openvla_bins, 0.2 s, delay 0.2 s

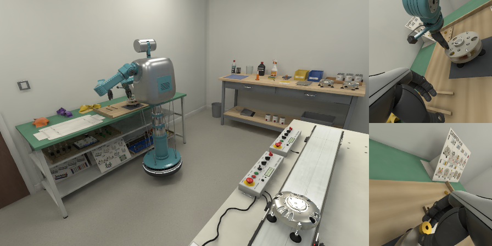R -673 -317 2345, 5 91 40, 17 -41 90, 20, tips 13 27 124, 25 62 126, 7 62 126. L -807 -268 2100, 5 91 40, 7 40 -91, 34, tips 15 -22 124, 24 -71 125, 7 -71 125. Base. Camera 739, -4 -91 -41

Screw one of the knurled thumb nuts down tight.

128 128 128 128 128 128 93 128 126 128 128 135 128 128 135 128 128 128 128 128 128 128 90 128 128 128 128 128 128 128 128 128 128 128 128
